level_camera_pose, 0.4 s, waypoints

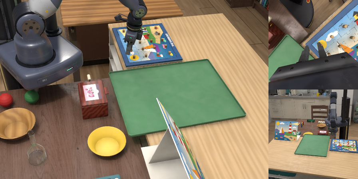R 7 930 1330, -14 99 4, 21 -1 98, 30. Base. Camera 1011, 2 66 75, 100 -3 0
R502732582486599504521499598030 B500500500

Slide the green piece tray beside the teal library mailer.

R505738567500600500475500597030
